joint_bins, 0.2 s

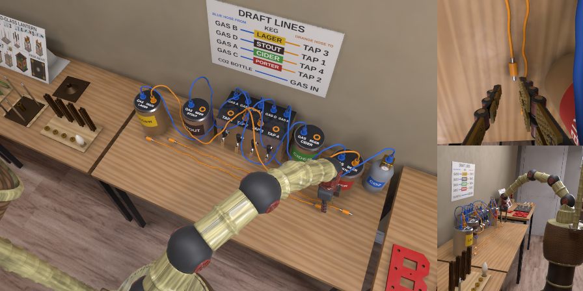R joints 29 44 27 62 -11 43 71, 655 -393 849, -1 -15 -99, 100 -5 0, 32. Torso joints 256. Base. Camera -8 -294 2242, 46 26 -85, 41 -91 -6

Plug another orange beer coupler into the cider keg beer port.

127 129 127 126 128 129 128 61 128 128 128 128
